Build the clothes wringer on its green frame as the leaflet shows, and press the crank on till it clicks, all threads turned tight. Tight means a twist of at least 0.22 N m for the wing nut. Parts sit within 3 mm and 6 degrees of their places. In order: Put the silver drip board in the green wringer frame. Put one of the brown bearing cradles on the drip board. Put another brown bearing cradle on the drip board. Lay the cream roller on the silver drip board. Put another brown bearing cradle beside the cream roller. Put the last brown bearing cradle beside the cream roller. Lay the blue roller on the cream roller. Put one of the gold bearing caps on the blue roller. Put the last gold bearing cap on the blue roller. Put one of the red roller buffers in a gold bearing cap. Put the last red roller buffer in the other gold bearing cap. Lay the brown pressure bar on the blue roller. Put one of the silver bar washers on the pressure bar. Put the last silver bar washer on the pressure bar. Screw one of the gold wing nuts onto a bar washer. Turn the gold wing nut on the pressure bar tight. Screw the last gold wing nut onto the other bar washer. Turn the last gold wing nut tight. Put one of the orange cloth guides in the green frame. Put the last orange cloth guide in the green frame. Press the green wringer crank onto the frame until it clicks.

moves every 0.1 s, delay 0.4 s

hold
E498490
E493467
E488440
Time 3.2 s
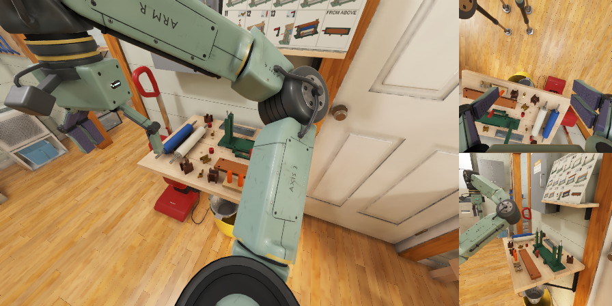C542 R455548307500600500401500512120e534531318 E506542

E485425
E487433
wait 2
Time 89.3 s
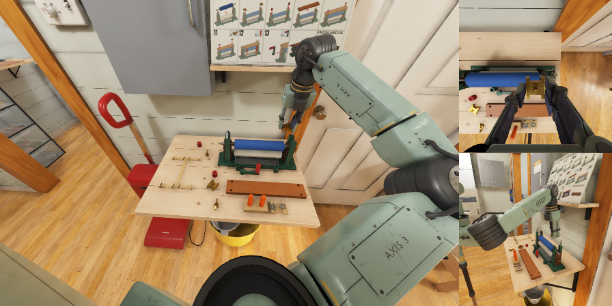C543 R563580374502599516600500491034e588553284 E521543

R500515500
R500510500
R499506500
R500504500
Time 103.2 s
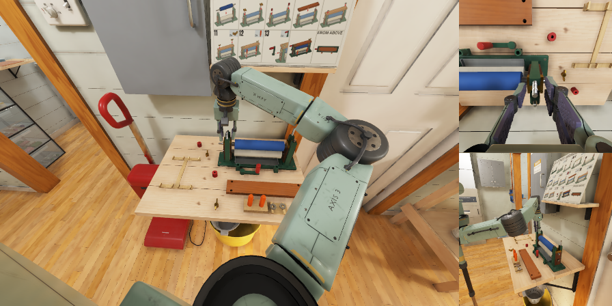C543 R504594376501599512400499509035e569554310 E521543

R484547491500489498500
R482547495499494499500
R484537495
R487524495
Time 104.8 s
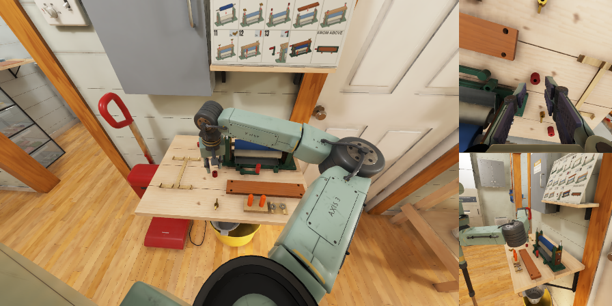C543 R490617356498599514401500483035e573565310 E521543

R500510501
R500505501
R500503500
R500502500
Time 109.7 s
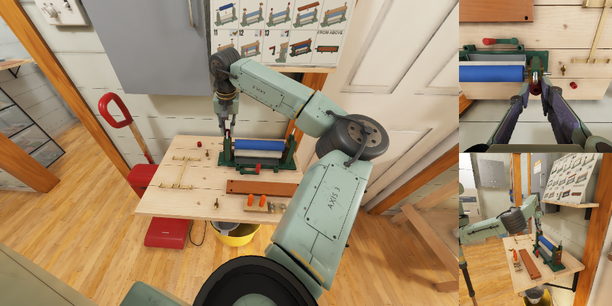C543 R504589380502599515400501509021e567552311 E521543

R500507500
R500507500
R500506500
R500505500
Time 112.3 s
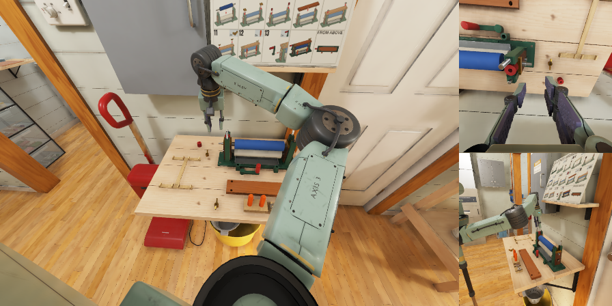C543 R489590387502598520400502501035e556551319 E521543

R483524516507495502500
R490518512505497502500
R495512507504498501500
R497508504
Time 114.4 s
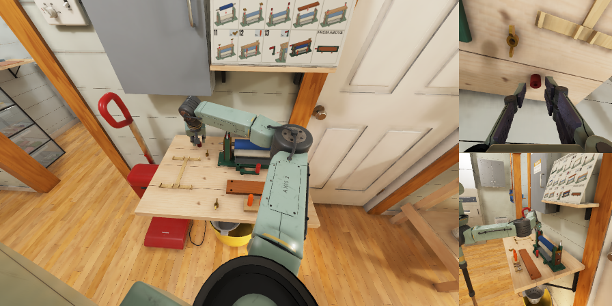C543 R467624405493591540402500483035e546569329 E521543

hold
hold
R500500500500500500480
R500500500
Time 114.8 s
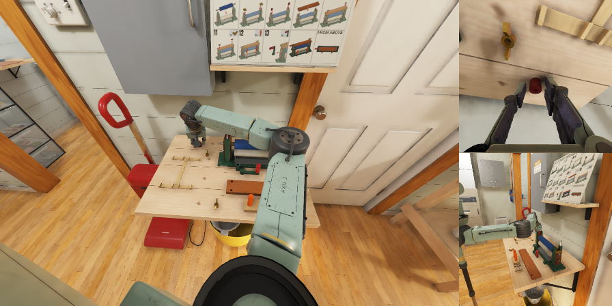C543 R467627405493591540402500483035e545572329 E521543

hold
hold
hold
hold
hold
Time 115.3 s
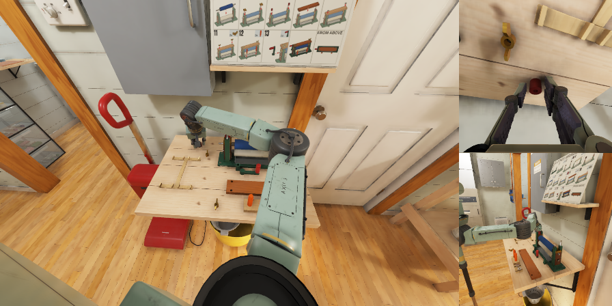C543 R467628405493591540402500483031e546572329 E521543

R500500500500500500493
hold
hold
hold
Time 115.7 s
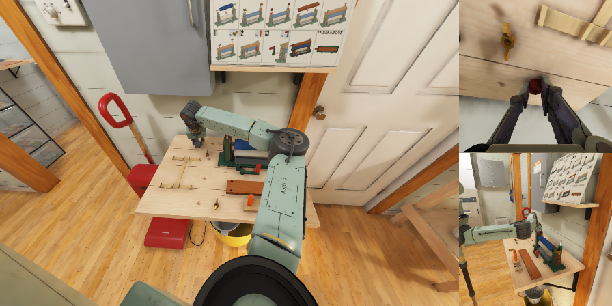C543 R467628405493591540402500483021e546572329 E521543

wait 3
R501488499
R503475497500501500500
R512461491500502500500
R521453485500502500500
R530451480500502500500
R534452477499503500500
R539453476499504500500
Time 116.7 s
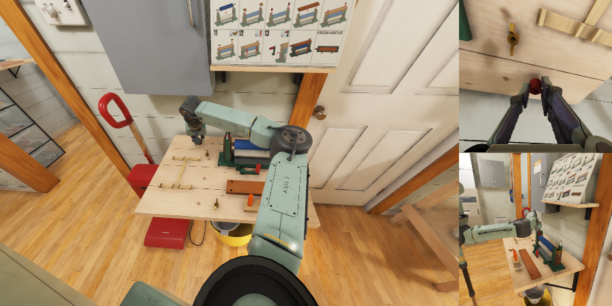C543 R468621404493591540401500484021e546570329 E521543

R541456475499503499500e530482474
R545460475499503499500
R547463476499504500500
R550465477499504500500
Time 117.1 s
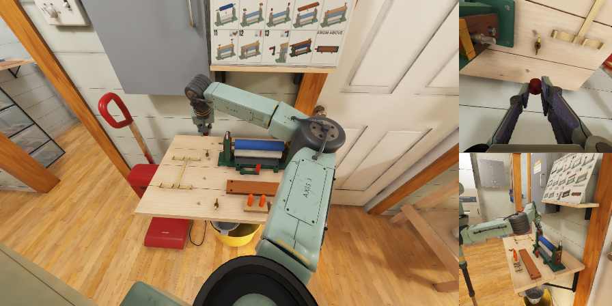C543 R480600396494591541401499487021e556559321 E521543

R551468478499504500500
R554471479500504500500
R558474480500504499500
R560480483499504499500
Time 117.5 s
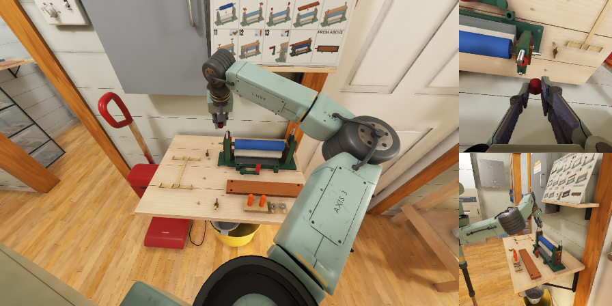C543 R497585386496591541400500492021e569552309 E521543

R561485487499504500500e522506468
R563491490500505500500e521510469
R566496492500505500500
R565503496500505499500
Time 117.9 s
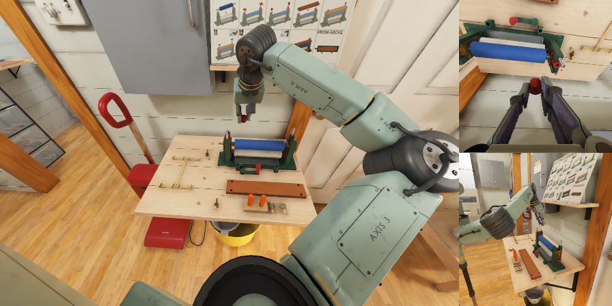C543 R519572377499591541400500497021e581549293 E521543

R561509500500504499500
R554519503500503499500
R545526504500502500500
R525528503
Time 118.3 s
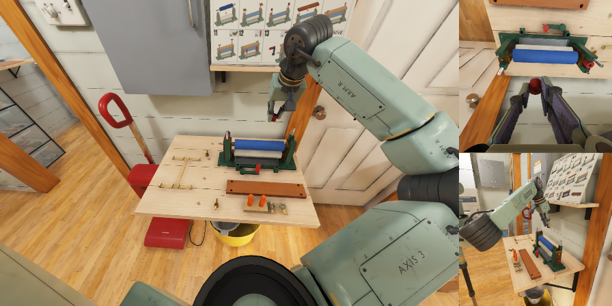C543 R549568372501591541400499505021e590552279 E521543

R510527502
R501524501
R499521500
R500516500
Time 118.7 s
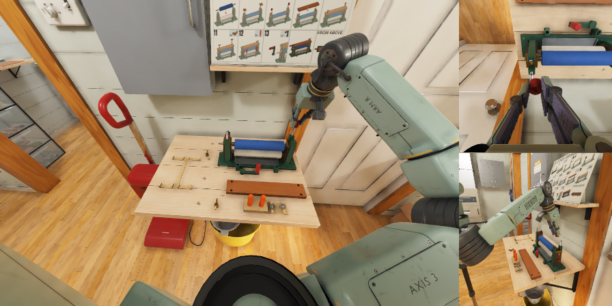C543 R570577372503591540400499508021e595559271 E521543

R500510500
R500506500
R500504500
hold
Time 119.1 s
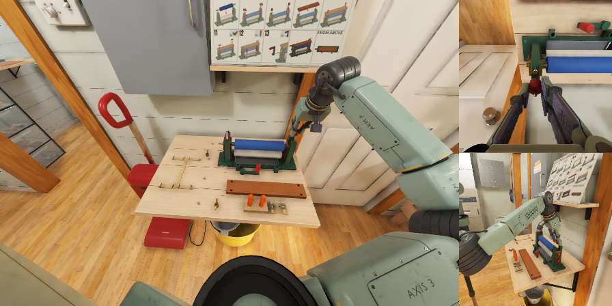C543 R571587373503591541400500508021e597565269 E521543

hold
hold
hold
hold
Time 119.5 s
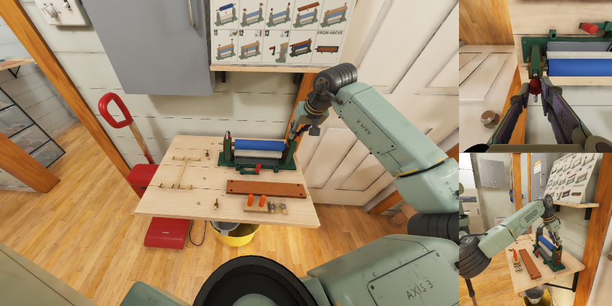C543 R571589373503591541400500508021e597567269 E521543

R499502499
R499503499
R500505499
R500505500
R500506500
R500506500
R500507500
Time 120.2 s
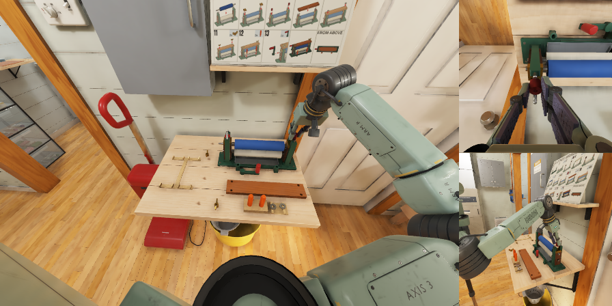C543 R571590373503591541400500508021e597567268 E521543

R500507500
R500506500
R500506500
R500505500
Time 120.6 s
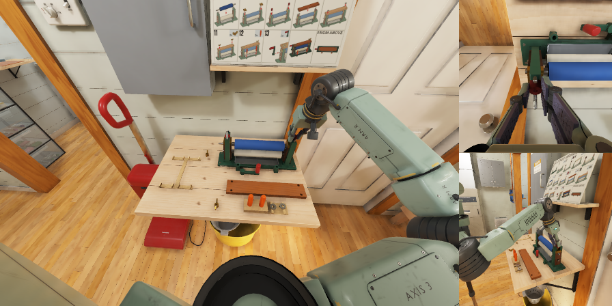C543 R571593372503591541400500508021e598569268 E521543

R500504500
hold
hold
hold
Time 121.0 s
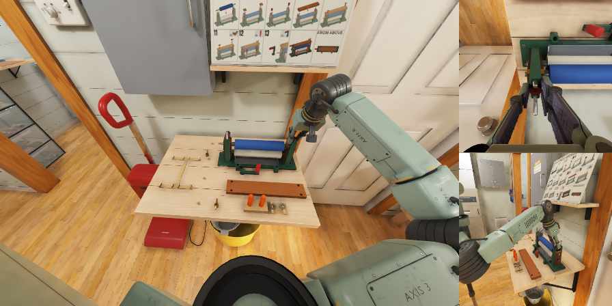C543 R571595373503591541400500508021e598570267 E521543

R500500500500500499510
R500500500500500499509
R499500500500500500500
hold
hold
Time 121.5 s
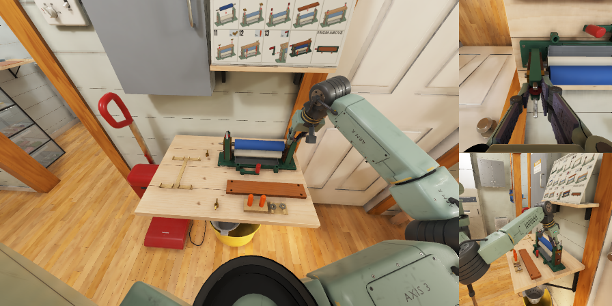C543 R571596373503591541400500508021e598571267 E521543

hold
R500491496500500500540
R499482491500502501540
R496479483498511504540e500490495
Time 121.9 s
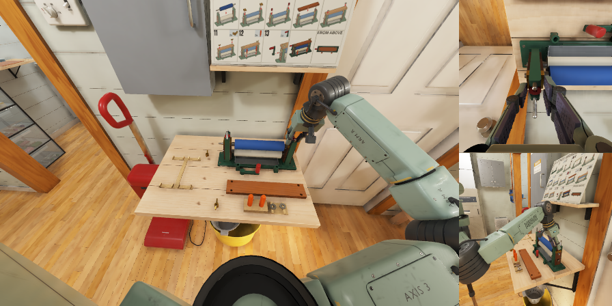C543 R571596373504591541400500508030e598570267 E521543

R491484478495520509500
R485494473494528512500
R480506471493532512500
R477517470493534512500
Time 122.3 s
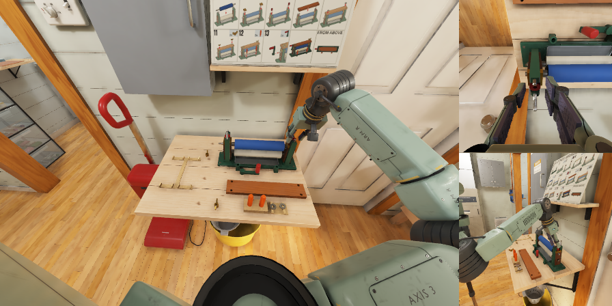C543 R571591370504591540401499511040e598569266 E521543

R476524472493534511500
R476529473493534510500
R476532474493535510500
R476532475493535509500
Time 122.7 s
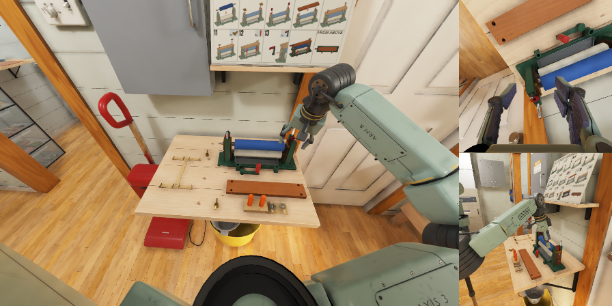C543 R563590359503595531415486551071e598565264 E521543

R477532477493534508500
R480528479494531506500
R483523482495527505500
R486516487497521504500
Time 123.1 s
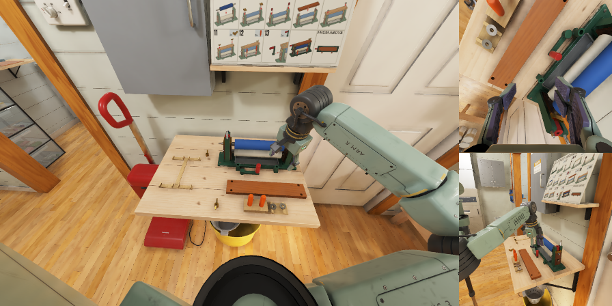C543 R553603347503598521453483587071e599566261 E521543

R489511491498514502500e500504503
R492507494498508501500
R494505496499505501500
R496503498499503501500
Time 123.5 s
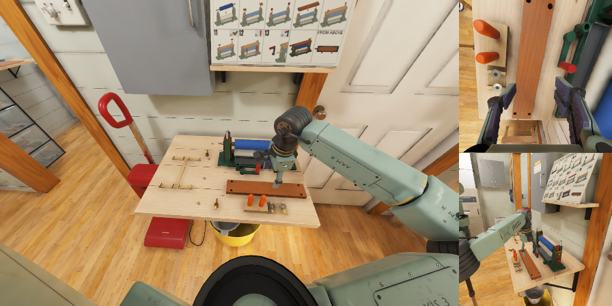C543 R546613340502599513491487599071e599567261 E521543

R498501499500502501500
hold
R499500499500500500500
hold
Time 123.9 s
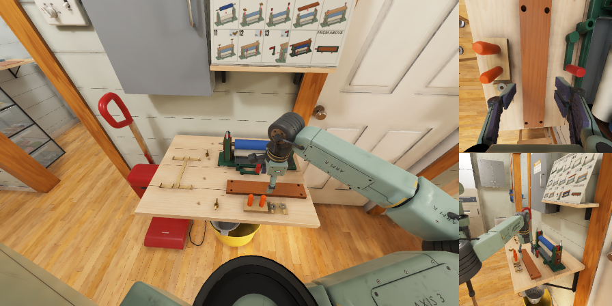C543 R542617337501599511507489599071e599568262 E521543

R500500500
hold
hold
R500509501
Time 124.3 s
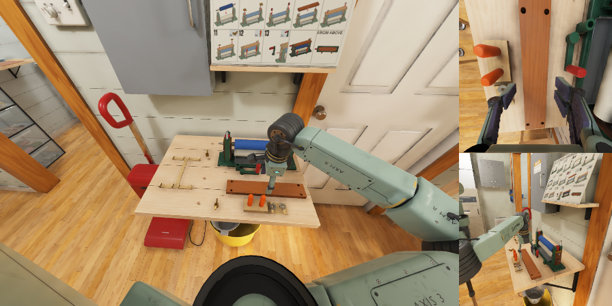C543 R541617336501599510509490599071e599568262 E521543

R500518502
R500524502
R500522502
R500518501
R500512501
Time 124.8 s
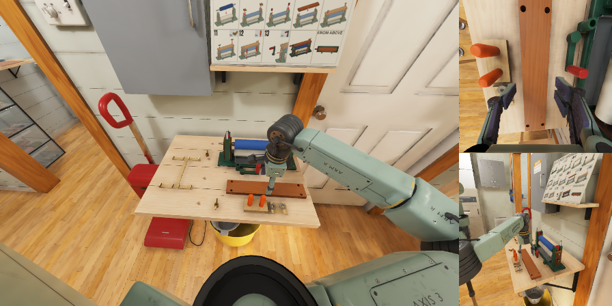C543 R541620337501599510508490599071e599569262 E521543

R500507500
R500504500
hold
hold
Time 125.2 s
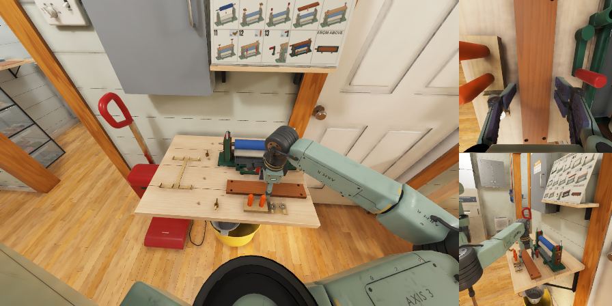C543 R541628337501599510508490599071e599573263 E521543

R500500500500500500477
hold
hold
hold
hold
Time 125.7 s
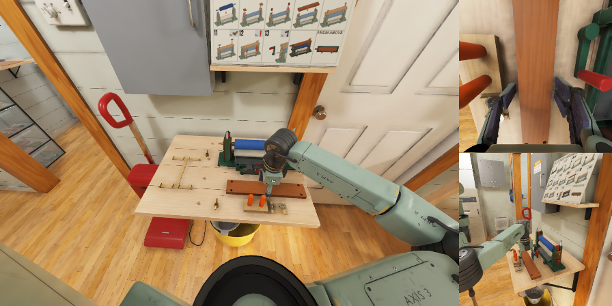C543 R541629337501599510508490599071e599574263 E521543

hold
hold
hold
hold
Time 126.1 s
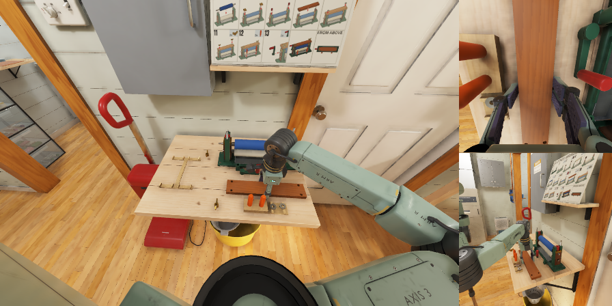C543 R541630337501599510508490599060e599574263 E521543

hold
R500487499
R500472498
R498454495501500502500
R496442493501500504500
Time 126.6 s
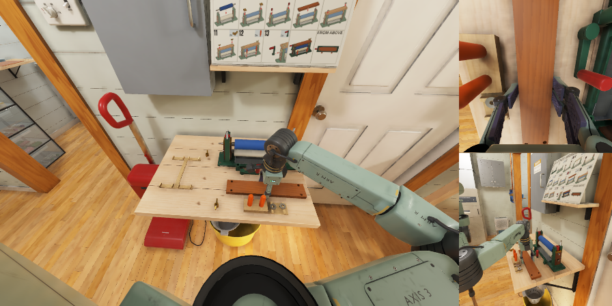C543 R541630337501599510508490599059e599574263 E521543

R494434496
R492436504
R492441523499500498500
R493451540499500496500
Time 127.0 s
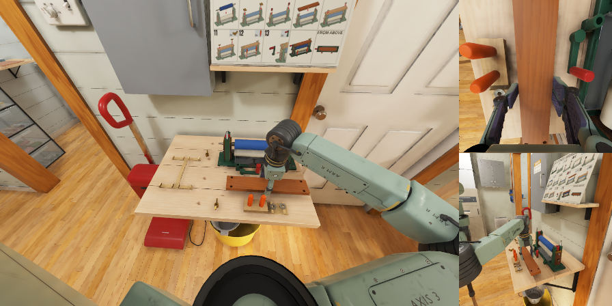C543 R541619336500599511509489599059e599569261 E521543

R495462554
R497472561
R500481561
R501488557
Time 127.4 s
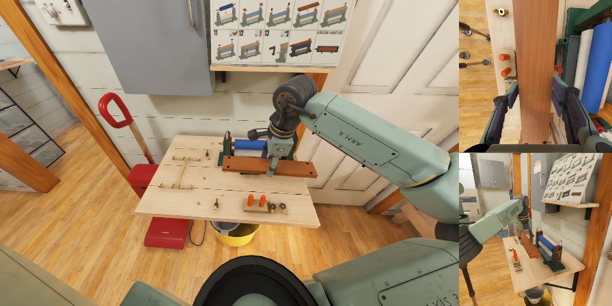C543 R538592339499599511509489599059e596556266 E521543

R501495543
R502501531
R502505516
R501507506
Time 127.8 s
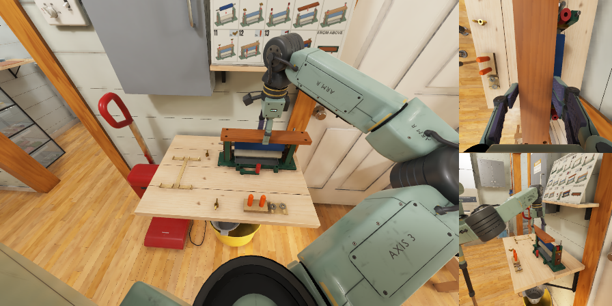C543 R537580360501600509508491599059e585546286 E521543

R500507501
R500505500
hold
hold
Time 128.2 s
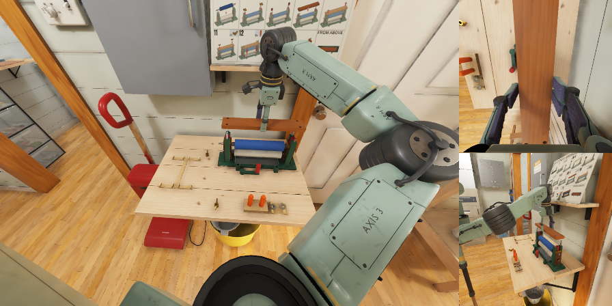C543 R538579377501599510509490599059e579546295 E521543

hold
hold
hold
R500502499
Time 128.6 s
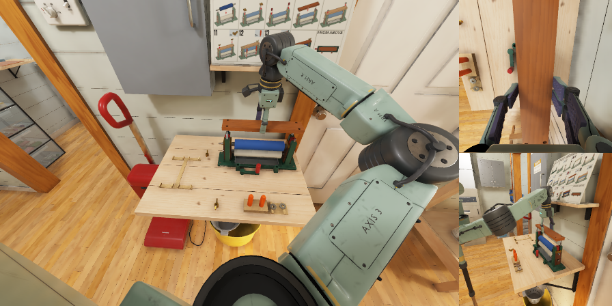C543 R538581377501599511508489599059e579547295 E521543

R500505499
R500507500
R500507500
R500509500
R500511500
R500512500
R500513500
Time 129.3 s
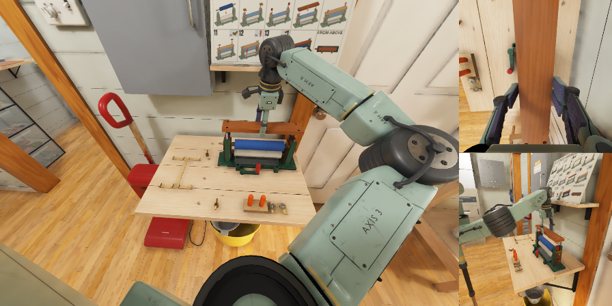C543 R538583377501599511508489599059e580548295 E521543

R500511500
R500509500
R500505500
R500503500
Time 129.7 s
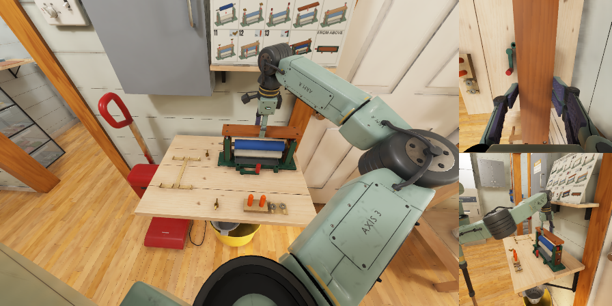C543 R537588377501599511509489599059e581550295 E521543

hold
R500500499
hold
hold
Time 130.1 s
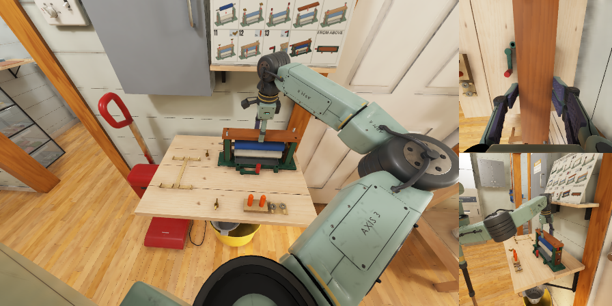C543 R537592377501599511508489599059e582552295 E521543

R500500500501500500510
R500500500501500500507
hold
hold
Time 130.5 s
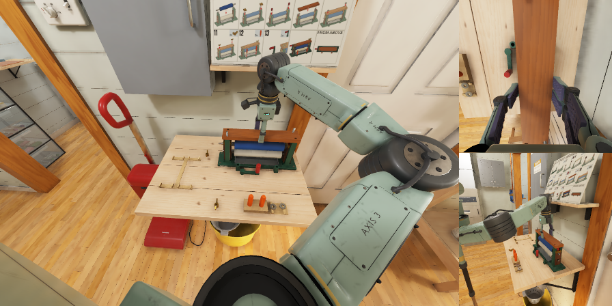C543 R538592377501599511509489599059e582552295 E521543

hold
hold
R500491499499500500469
R501481495
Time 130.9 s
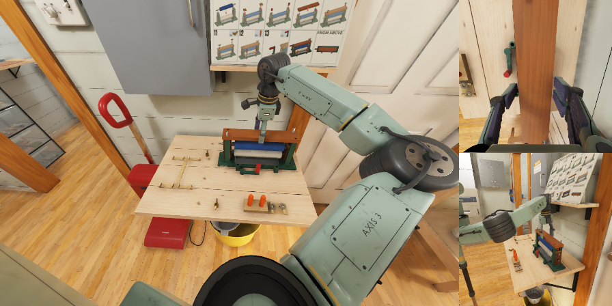C543 R538592377501599512509488599067e582552294 E521543

R505477482
R510482466
R514497451500503500500e524503460
R516513443499507501500
R517526441497515502500
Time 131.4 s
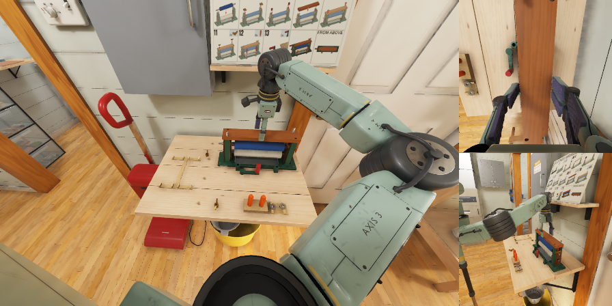C543 R538590376501599511509489599060e581550294 E521543

R517534443495524503500
R517540445494531503500
R517542450494533502500
R516543453495532502500
